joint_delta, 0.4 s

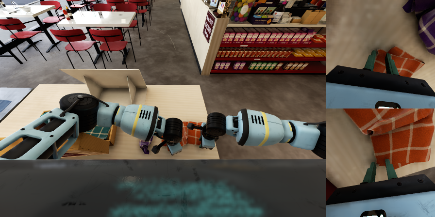R joints 71 47 -95 115 56 -74 -8, 355 -202 20, 6 0 -100, 99 -14 6, 28. L joints 81 5 -108 96 -115 74 31, 329 -38 19, 5 0 -100, 92 40 4, 28. Torso joints 504. Base. Head 0 52. Camera 107 0 623, 62 0 -78, 0 -100 0

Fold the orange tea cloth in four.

R492497498489493509496500 L493498496489495493494500 B500500500 E499500
